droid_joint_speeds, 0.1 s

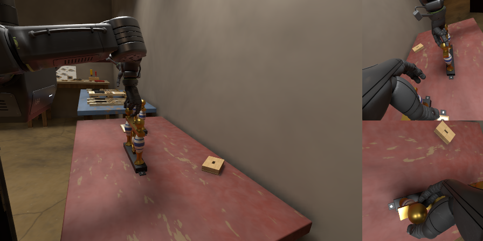R joints 105 -9 -102 84 103 -81 138, 391 172 192, -36 38 -85, 58 -62 -53, 42, tips 14 10 105, 20 66 106, 4 65 106, -9 36 48, -18 34 43. L joints 45 100 -40 98 135 -80 -45, 370 423 277, -22 -19 -96, -64 77 0, 58, tips 12 -4 104, 20 -74 105, 5 -74 105, -8 -34 56, -18 -33 50. Torso joints 719. Camera 336 -674 386, 33 91 -27, 94 -32 7

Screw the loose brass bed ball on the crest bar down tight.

[-0.09, -0.08, 0.05, -0.23, -0.11, 0.08, -2.10, 0.45, -0.003, 0.011, 0.000, 0.000, 0.000, 0.000, 0.000, 0.000, 0.000, 0.001, 0.005, -0.011, 0.011, -0.010, 0.027, 0.00, 0.01, -0.01, 0.00, 0.00, 0.01, -0.01, 0.28, 0.000, 0.000, 0.000, 0.000, 0.000, 0.000, 0.000, 0.000, 0.000, 0.000, 0.000, 0.000, 0.000, 0.000, 0.000, 0.003]
